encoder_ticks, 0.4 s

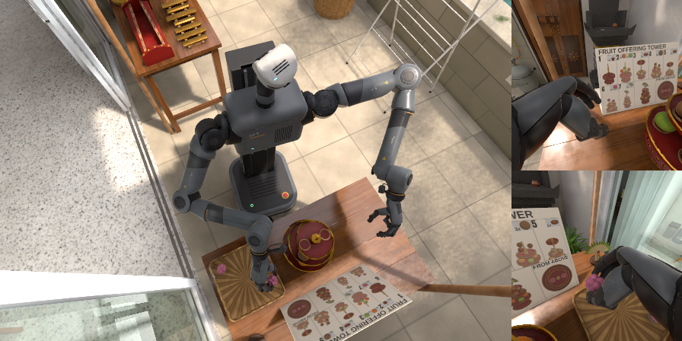R joints 30 43 -39 116 12 -84 106, 622 -149 195, 33 35 -88, 73 -68 1, 31, tips 17 23 123, 26 71 124, 6 71 124, -13 42 57. L joints 68 107 -93 127 57 -13 88, 554 300 223, 14 -56 -82, -97 -24 0, 43, tips 17 -17 123, 26 -76 125, 6 -77 124, -13 -41 66. Torso joints 625. Base. Camera 616 -182 1335, -36 8 -93, 29 96 -3
2389,2532,1600,3363,2186,1089,3254,31,17,23,123,26,71,124,6,71,124,-13,42,57,2819,3266,995,3490,2691,1895,3049,43,17,-17,123,26,-76,125,6,-77,124,-13,-41,66,625,0,0,2048

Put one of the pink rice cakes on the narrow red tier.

2465,2522,1619,3468,2283,991,3198,16,18,28,122,26,68,124,6,69,123,-13,42,58,2818,3266,994,3490,2688,1897,3051,43,17,-17,123,26,-77,125,6,-76,124,-13,-41,66,626,0,0,2048
